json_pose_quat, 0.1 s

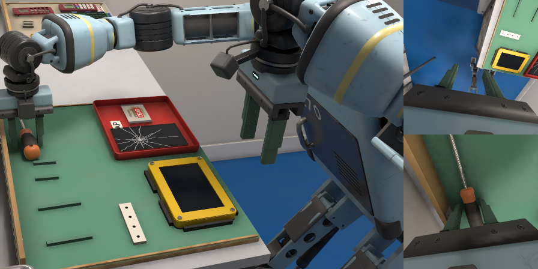R 677 -247 26, -3 5 -100, -100 -4 3, 42. L 400 239 304, 0 1 -100, 0 -100 -1, 56. Base. Camera 758 813 708, -36 -78 -52, -93 35 13
{"right": {"position": [0.677, -0.247, 0.026], "rotation": [0.009, -0.721, 0.692, 0.028], "gripper": 0.042}, "left": {"position": [0.400, 0.239, 0.304], "rotation": [0.005, -1.000, -0.001, 0.001], "gripper": 0.056}, "base": [0.000, 0.000, 0.000]}

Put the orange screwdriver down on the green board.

{"right": {"position": [0.677, -0.247, 0.027], "rotation": [0.010, -0.721, 0.692, 0.029], "gripper": 0.047}, "left": {"position": [0.401, 0.239, 0.304]}}
